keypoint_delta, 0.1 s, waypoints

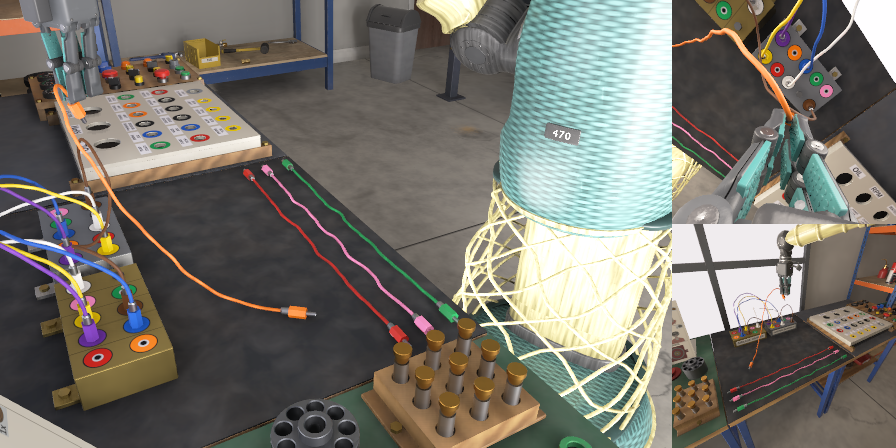R -361 259 819, 0 100 0, -86 0 52, 8. Base. Camera 531, 0 51 86, 100 0 0

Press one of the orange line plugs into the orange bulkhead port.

R501503490472497479489497474 B500500500
